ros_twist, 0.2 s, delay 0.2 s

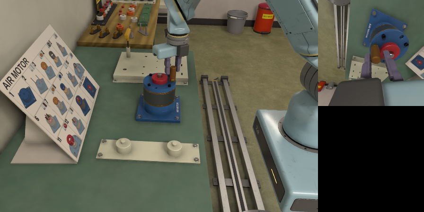R 442 -197 145, 0 0 -100, 85 53 0, 26. Base. Camera 463 624 574, 3 -81 -58, -100 -5 2

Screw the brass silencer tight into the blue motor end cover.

twist: {linear: {x: -0.004, y: -0.011, z: 0.000}, angular: {x: 0.00, y: 0.00, z: 0.55}}
gripper: {position: 0.026}
cmd_vel: {linear: {x: 0.000, y: 0.000}, angular: {z: 0.00}}
